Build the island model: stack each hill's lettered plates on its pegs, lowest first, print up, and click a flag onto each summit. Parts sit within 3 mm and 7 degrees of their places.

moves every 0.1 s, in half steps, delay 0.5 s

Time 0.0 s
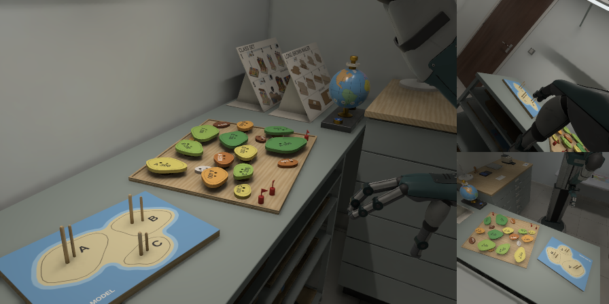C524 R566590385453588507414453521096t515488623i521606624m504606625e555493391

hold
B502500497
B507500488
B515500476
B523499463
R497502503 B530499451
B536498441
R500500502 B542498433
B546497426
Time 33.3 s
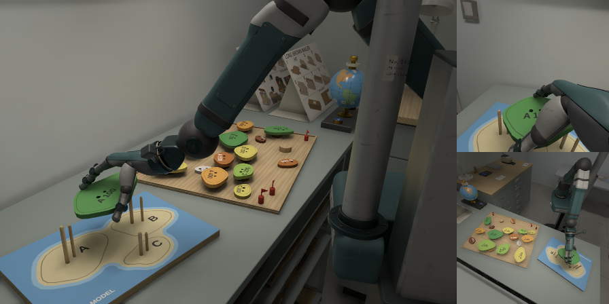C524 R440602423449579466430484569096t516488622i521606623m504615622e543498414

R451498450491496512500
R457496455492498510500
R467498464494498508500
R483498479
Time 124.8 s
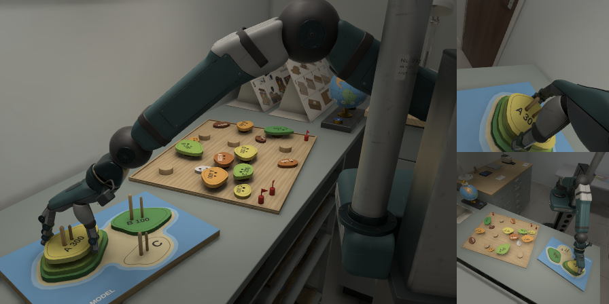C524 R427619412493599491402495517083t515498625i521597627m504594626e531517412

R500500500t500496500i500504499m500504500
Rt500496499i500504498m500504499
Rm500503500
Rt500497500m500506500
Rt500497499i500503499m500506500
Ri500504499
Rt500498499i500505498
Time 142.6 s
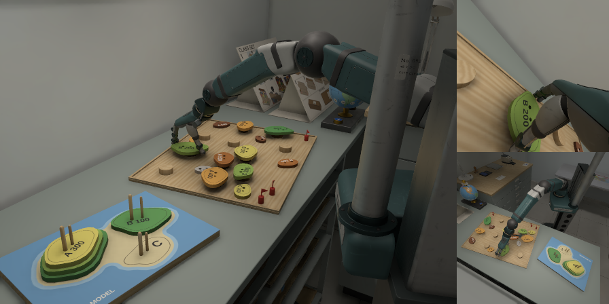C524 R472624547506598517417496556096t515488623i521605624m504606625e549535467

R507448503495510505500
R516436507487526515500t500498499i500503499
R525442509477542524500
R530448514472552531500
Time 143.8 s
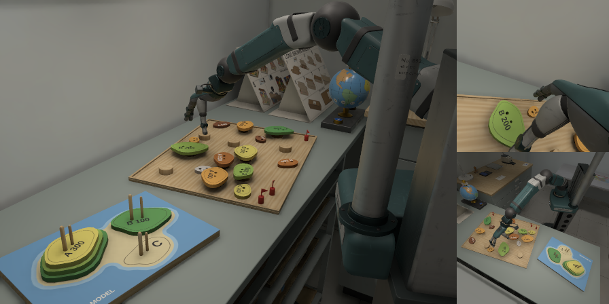C524 R479606549482598496454495588096t515486622i521608623m504609624e556521466

hold
hold
R500500500
hold
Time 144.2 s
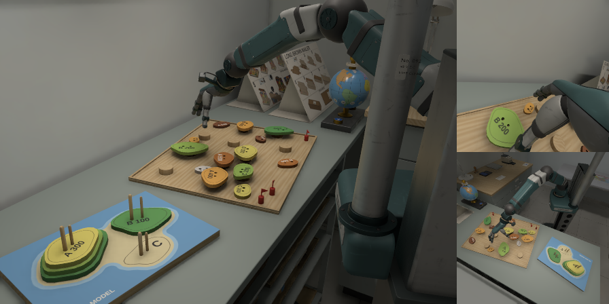C524 R482602550471595492471499596096t515486622i521608623m504609624e559516465

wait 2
R478522493500496498500t500501501i500498501m500498501
R456544486501490498500
R447562484501490498500
R456562486502492500500
R473562492
R487560495500498500500
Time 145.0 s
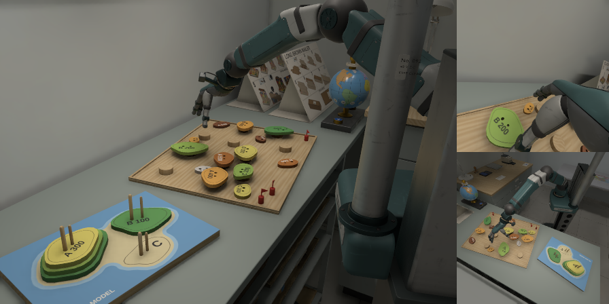C524 R482602550471595492470499596096t515486622i521608623m504609624e559516465

R496556499
R500548500
R502530500
hold
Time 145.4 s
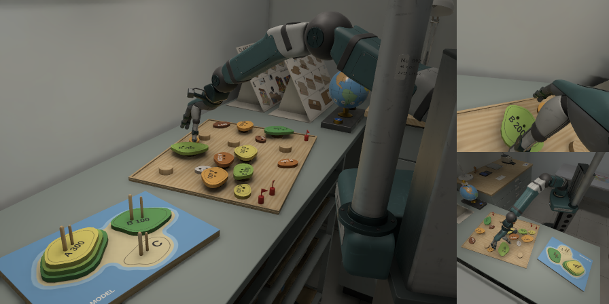C524 R472614547473596491464499593096t515487623i521606624m504607625e554526467

hold
hold
R500500500t500506501i500495501m500495500
Rt500512501i500488501m500489500
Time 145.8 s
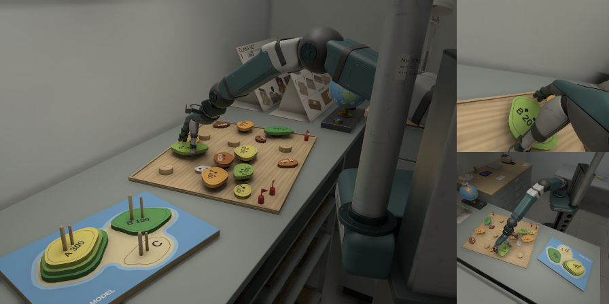C524 R471625547473596490464499593096t515487623i521606624m504607625e551533468

Ri500490501m500487501
Rt500513501i500488500m500487501
Rt500504501i500499500m500500501
Rt500513502i500495501m500501500
Rt500521502i499491502m500498500
Rt501521502i499487502m500494500
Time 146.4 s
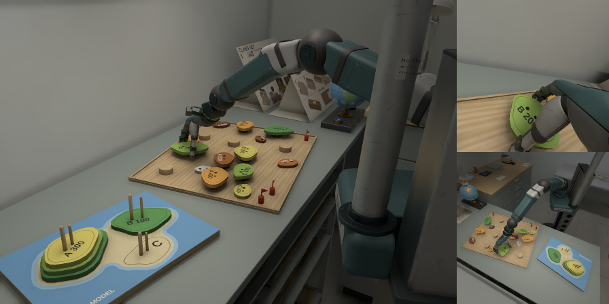C524 R471625547473596491464499593093t515493624i521600625m504602625e551534469

Rt501520500i499484501m500492499
Rt501519500
hold
Rt501521500i500486501
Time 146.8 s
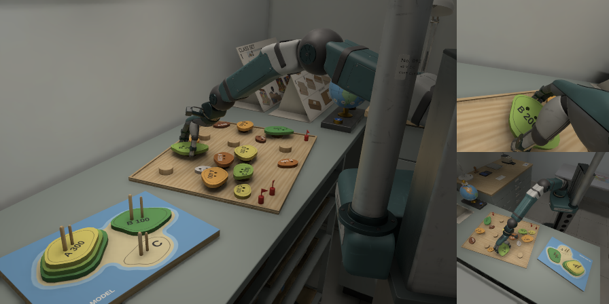C524 R471625547473596491464499593083t515498624i521596625m504596626e551534469

hold
R500496500
R499476496
R495454487500498500500
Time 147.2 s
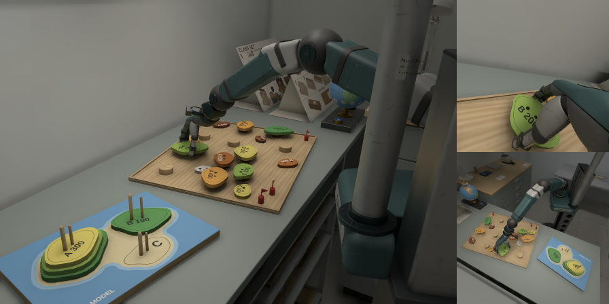C524 R471625547473596491464499593081t515499625i521595626m504595625e551534469

R483446463500494500500
R469452437500490500500
R457454411500486500500
R449454395500482500500
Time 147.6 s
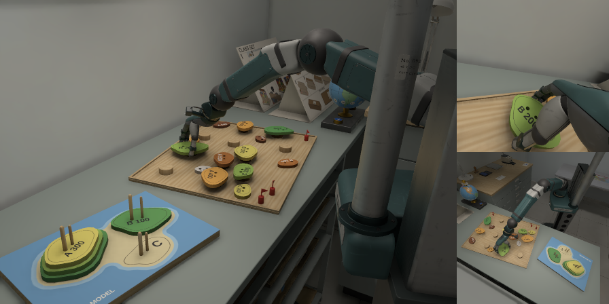C524 R471625547473596491464499593081t515499624i521595626m504595625e551534469

R445454385500480500500
R444458384500480500500
R445462377498480500500
R448470374498480499500
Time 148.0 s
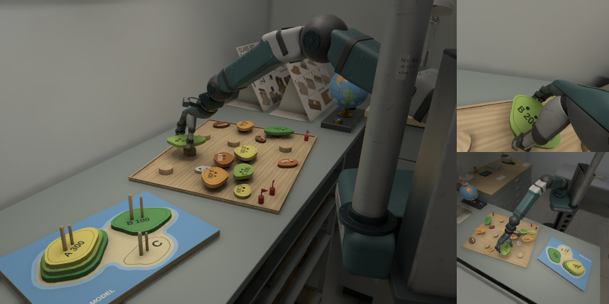C524 R468616540473596490460499592081t515499624i521595626m504595625e551526464

R456482371498480499500
R461492367500480500500
R467496364500478500500
R470498363500478500500
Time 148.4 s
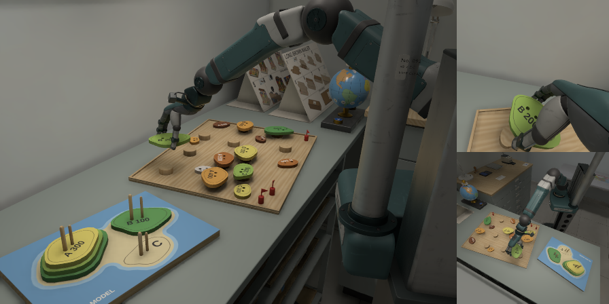C524 R458607518474596487449498586081t515499624i521595626m504595625e549515454

R479500363500478500500
R483500362498478500500
R490500361498478499500
R497498361498478499500
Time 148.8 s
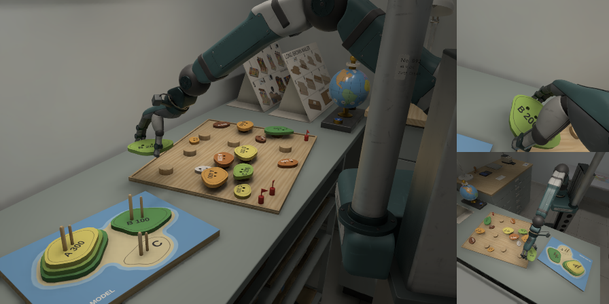C524 R450603492477596483437499578081t515499624i521595626m504595625e547508443

R505498361498478500500
R509500362498478500500
R512500366500478500500
R512500374500478500500
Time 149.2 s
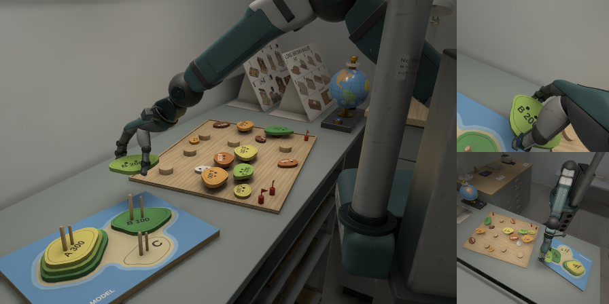C524 R445603465480596480426498567081t515499624i521595626m504595625e546502432

R511498397500482500500
R509500422498488499500
R504500456498494499500
R502500481
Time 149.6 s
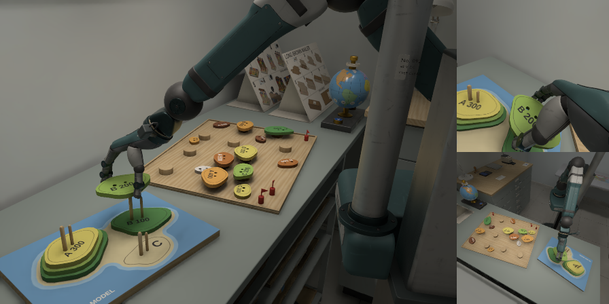C524 R447603437483596477417499555081t515499624i521595626m504595625e548498421

hold
hold
hold
hold
